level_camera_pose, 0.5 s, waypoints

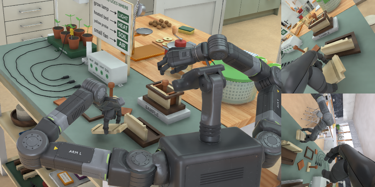R 136 660 1426, -32 74 59, -94 -18 -28, 26, tips 15 27 124, 24 67 126, 6 68 126, -10 40 66, -21 39 59. L -67 878 1362, 0 100 -4, -48 -4 -87, 43, tips 15 -6 124, 15 -83 125, 7 -45 63, -10 -42 57, -22 -42 51. Base. Camera 947, 2 47 88, 100 -5 0
R534665606468574559406482472026t500500500i500500500m500500500r500500500l500500500 L483720590500600496452496413043t500500500i500500500m500500500r500500500l500500500 B500500500

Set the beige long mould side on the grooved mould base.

R526661606468574560406482472026m500499500 L489709595532591475487478403029t501487500i501512499r499500500l500500499
